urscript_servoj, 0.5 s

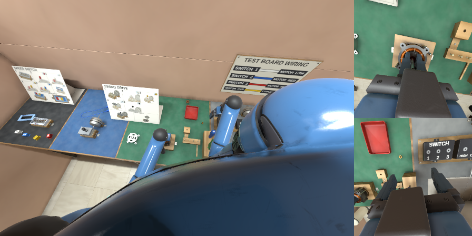R joints 42 -4 126 4 -110 -17, 346 -436 1048, 19 -8 -98, -40 -92 0, 94. L joints -45 -1 102 -7 -85 15, 389 -56 944, 28 -11 -95, -49 -87 -4, 18. Torso joints 832. Base. Camera 91 -26 1740, 45 -19 -87, -39 -92 0
servoj([0.7358, -0.0690, 2.1918, 0.0729, -1.9242, -0.2886]) # right
rq_move(0) # right
servoj([-0.7843, -0.0176, 1.7836, -0.1181, -1.4883, 0.2603]) # left
rq_move(208) # left
set_torso([0.832])
set_base([0.000, 0.000, 0.0000])

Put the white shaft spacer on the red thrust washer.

servoj([-0.7843, -0.0146, 1.8143, -0.1180, -1.5214, 0.2564]) # left
rq_move(167) # left
set_base([0.000, 0.000, -0.0001])
